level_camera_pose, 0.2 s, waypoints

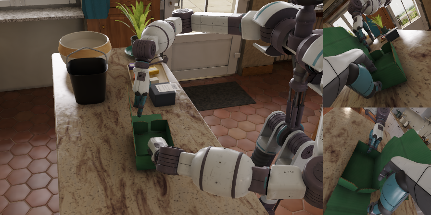R -62 803 1234, -6 100 5, -12 4 -99, 51, tips 21 9 153, 21 107 155, 9 54 93. L 7 887 975, -13 94 32, 32 34 -88, 0, tips 23 -50 150, 28 -77 155, 9 -56 78. Base. Camera 938, 2 55 84, 100 -3 0
R485701559494600505488504401051t500500500i500500500m500500500 L502722494487594532532534412000t500500500i500500500m500500500 B500500500

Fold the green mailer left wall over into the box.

R487702565499600508472508404067t500488500i500511500m500500499 L502722494488594532532534412000t500501500i501500500
